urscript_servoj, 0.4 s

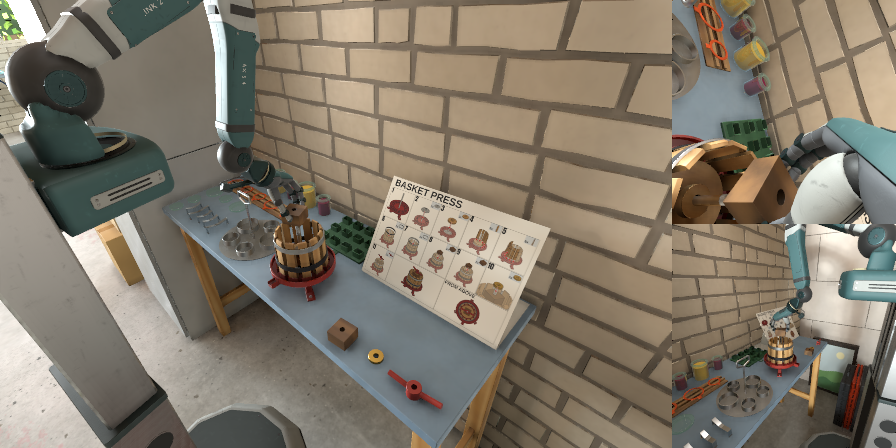R joints 9 57 138 -57 -33, 435 -63 1055, 11 -35 -93, 96 29 0, 50, tips 15 11 125, 24 77 125, 7 76 125. Torso joints 968. Base. Camera -130 -664 1535, 65 53 -55, 59 -80 -7
servoj([0.1526, 0.9910, 2.4042, -0.9872, -0.5747])
rq_move(122)
set_thumb([0.015, 0.011, 0.125])
set_index([0.024, 0.077, 0.125])
set_middle([0.007, 0.076, 0.125])
set_torso([0.968])
set_base([0.000, 0.000, 0.0000])

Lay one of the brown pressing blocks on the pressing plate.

servoj([0.1507, 1.0221, 2.3874, -1.0093, -0.6026])
rq_move(161)
set_thumb([0.016, 0.019, 0.124])
set_index([0.023, 0.073, 0.126])
set_middle([0.007, 0.074, 0.125])
set_base([0.000, 0.000, -0.0004])
